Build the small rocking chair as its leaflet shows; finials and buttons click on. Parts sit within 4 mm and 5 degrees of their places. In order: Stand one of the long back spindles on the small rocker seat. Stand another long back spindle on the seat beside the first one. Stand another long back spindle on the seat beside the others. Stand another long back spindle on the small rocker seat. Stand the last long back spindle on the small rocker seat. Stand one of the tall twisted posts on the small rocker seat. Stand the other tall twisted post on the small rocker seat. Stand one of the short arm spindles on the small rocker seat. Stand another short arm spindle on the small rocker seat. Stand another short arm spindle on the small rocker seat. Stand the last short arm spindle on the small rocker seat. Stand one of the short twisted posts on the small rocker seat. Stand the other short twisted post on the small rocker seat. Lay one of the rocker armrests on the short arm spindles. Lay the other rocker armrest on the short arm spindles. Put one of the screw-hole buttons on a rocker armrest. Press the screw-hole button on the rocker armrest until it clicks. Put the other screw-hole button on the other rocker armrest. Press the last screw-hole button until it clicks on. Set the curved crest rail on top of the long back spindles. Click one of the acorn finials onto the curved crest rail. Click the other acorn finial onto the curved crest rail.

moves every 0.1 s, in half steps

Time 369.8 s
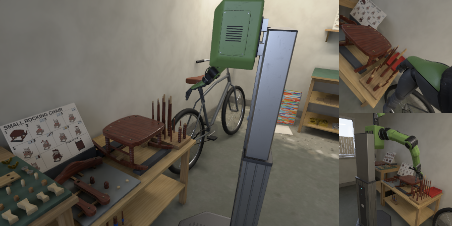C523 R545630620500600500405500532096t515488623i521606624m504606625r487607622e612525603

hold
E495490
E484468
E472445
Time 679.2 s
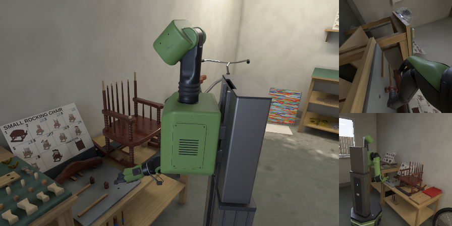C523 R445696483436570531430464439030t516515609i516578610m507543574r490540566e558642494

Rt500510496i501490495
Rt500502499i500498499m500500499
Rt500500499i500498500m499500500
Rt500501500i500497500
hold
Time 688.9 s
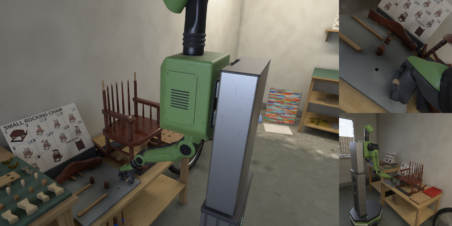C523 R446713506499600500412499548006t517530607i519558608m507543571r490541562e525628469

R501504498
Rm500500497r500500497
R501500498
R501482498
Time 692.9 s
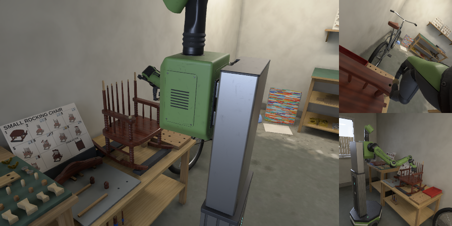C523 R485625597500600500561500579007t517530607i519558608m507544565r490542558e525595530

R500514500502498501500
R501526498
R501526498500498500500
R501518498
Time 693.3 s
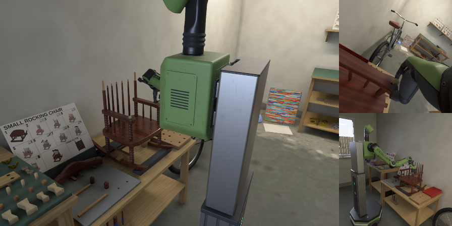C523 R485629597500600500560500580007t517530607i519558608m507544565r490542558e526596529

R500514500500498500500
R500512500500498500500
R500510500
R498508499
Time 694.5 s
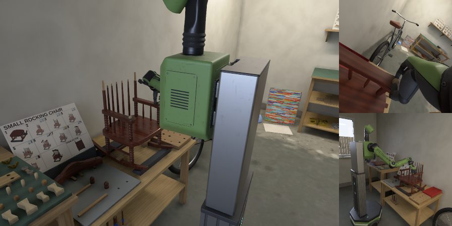C523 R485631597500600500559500581006t518530607i519558608m507544564r490543557e526597529

hold
R500500500
R501508498
R501510498500498500500
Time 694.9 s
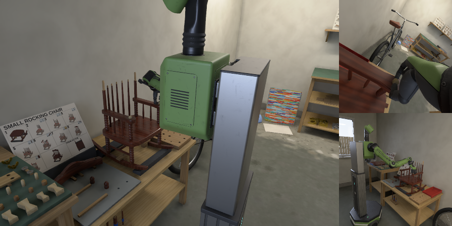C523 R485632597500600500560500580006t518530607i519558608m507544564r490543557e526597529

R500506500
R500502500
hold
hold
Rt500501500i500497499
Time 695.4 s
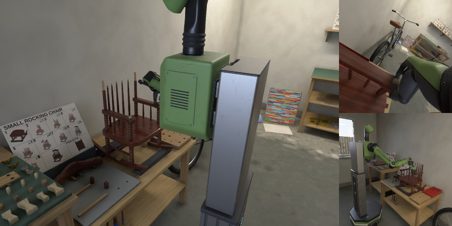C523 R485632597500600500559500581006t518530607i519558608m507544564r490543557e526597528

Rt499500500i500499500
Rt500498500i500501500
Rt500497500i500503500
Rt500495501i500504499
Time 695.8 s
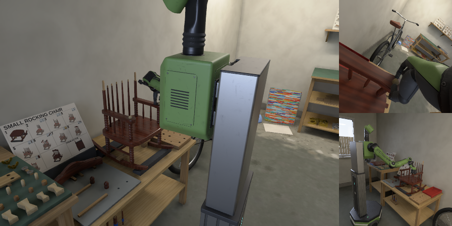C523 R485632597500600500559500581010t518527607i519561608m507544564r490543557e526597528

Rt500497500
Rt499500499i499505500m500499504r500499503
Rt499502499m500500506r500499505
R500494500m500499507r500499505
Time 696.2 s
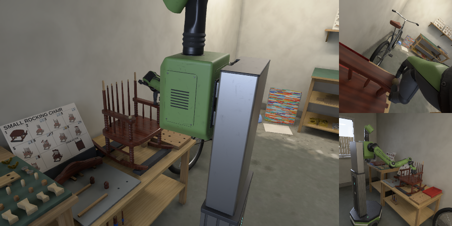C523 R485632597500600500559500581013t518527607i518566608m507544569r490541561e526597528

R498484499500502500500m500500506r500499505
R498480499r500499504
R498484499r500499503
R498490499m500500501
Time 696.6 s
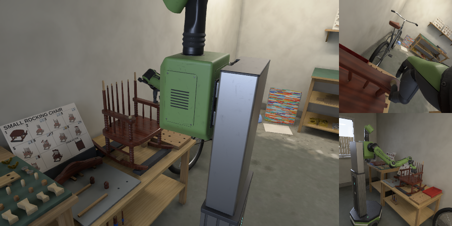C523 R485629597500600500560500580013t517527607i518566608m507544573r490540565e526596529

hold
hold
Rt500505500i500496500
Ri500495500
Ri500495500
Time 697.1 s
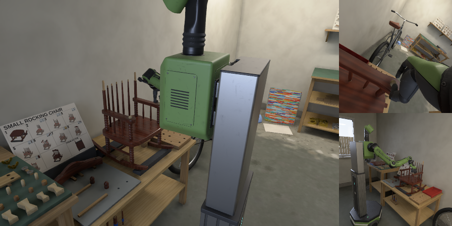C523 R485628597500600500560500580008t517530607i518563608m507543574r490540566e526596529

Rt500502500i500495500
Rt500502500i501495500
Ri501495500
Rt500503500i501495500
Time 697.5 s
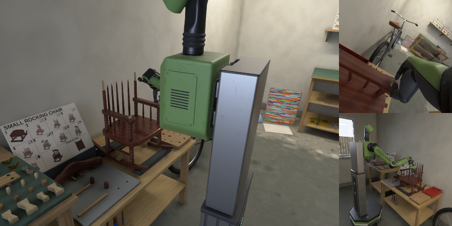C523 R485628597500600500560500580002t517533607i519557608m507543574r490540566e526596529

Rt500503500i500495500
Rt500504500i500495500
hold
R501502498t500503499
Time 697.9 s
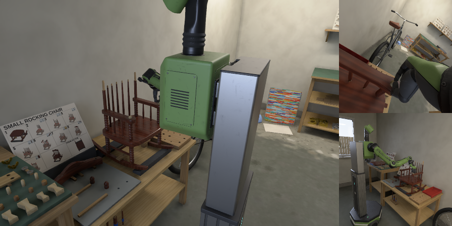C523 R485628597500600500560500580000t517537607i519552608m507543574r490540566e526596529

R501508498t500504499
R500514500500498500500t500504499
R500516500t500504500
R501518498t501503498i501496498
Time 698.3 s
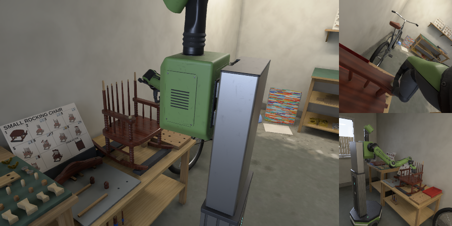C523 R485630597500600501559500581000t517540606i519552608m507543574r490540566e526596529

R500520500t501509494i502490494m500500498r500501498
R500520500498498499500t502515490i503485489m500500497r500500497
Rt502517490i503484490m500500497r500500497
Rm500500497r500500497
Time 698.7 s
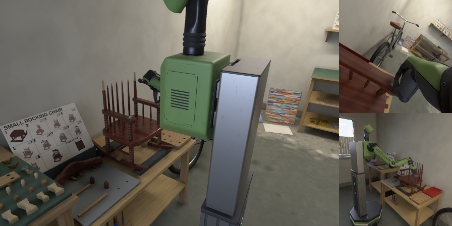C523 R485630597500600501558499581000t517540605i520550606m507544572r490540563e526597529

Rm500500497r500500497
Rm500500497r500500497
R502514501t503517490m500500497r500500497
R502490501498504499500m500500497r500501497
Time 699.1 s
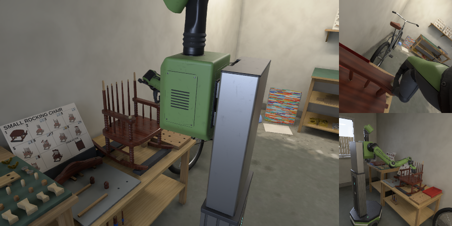C523 R485630597500600501558499581000t517540605i520550606m507544568r490540559e526597529

R500462497498506499500m500500497
R484432488503498502500t503518488i503485488m500500497r500501498
R471418472508488503500m500501498r500501499
R459432455511478506500m500501498
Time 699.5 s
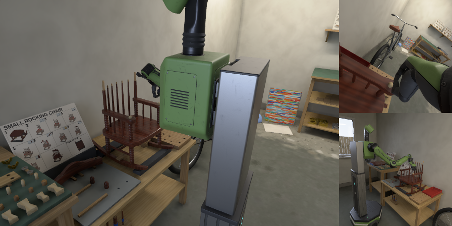C523 R483621595499600502558499581000t517540606i520550607m507544564r490542557e525594530

R449454448509472507500r499501499
R443472443509468507500
R443478440508466509500
R443482433507466511500
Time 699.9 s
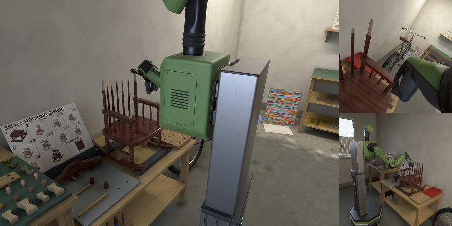C523 R470610583491599509537494593000t517540606i520550607m507545563r489543556e526598527

R443482430507466511500t502513491i502489491m500501498r500501498
R444484429506466512500t502508495i502493495m500501497
R447486431506468512500t501503497i501498498r500501498
R456490443504474511500t501500499i501501500m499500500r500501500
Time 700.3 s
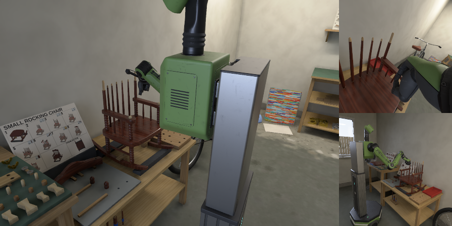C523 R459607568480597511513491599000t517540606i519550607m507546560r489544554e524604521

R466492456504480508500t500500499m500499503r500499503
R480494474501488506500m500499505r501499504
Rm500499505r501498504
Rm500499504r500499503
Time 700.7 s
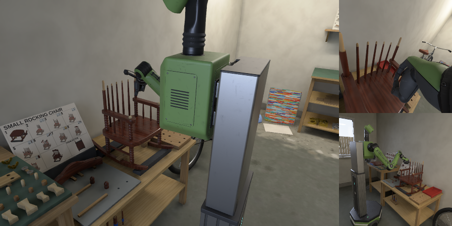C523 R454605562475596511504490599000t517539605i520552607m507544565r490542557e523607519

R500502500500500500500t501507496i501494496m500499503r500499503
R500500500t502514491i502488491m500500501r500500501
Rt502513492i501487490m500501499r500500499
Rt502509497i499493499m500499503
